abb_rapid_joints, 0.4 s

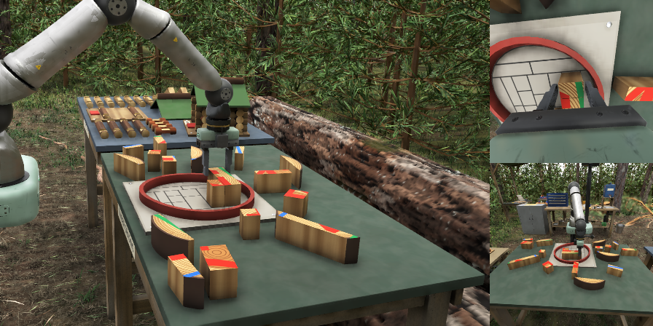R joints 3 44 12 90 -11 47 -77, 613 47 67, 0 0 -100, 100 0 0, 54. Torso joints 531. Base. Camera 170 -1289 497, 35 89 -28, 93 -36 4
MoveAbsJ [3.4,43.9,11.8,90.3,-11.2,46.9,-77.2], vmax, fine, tool0;
g_MoveTo 53.6;
Set_torso [530.9];
Set_base [0.0,0.0,0.0];

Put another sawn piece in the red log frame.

MoveAbsJ [3.9,41.2,12.2,89.0,-10.1,50.8,-76.5], vmax, fine, tool0;
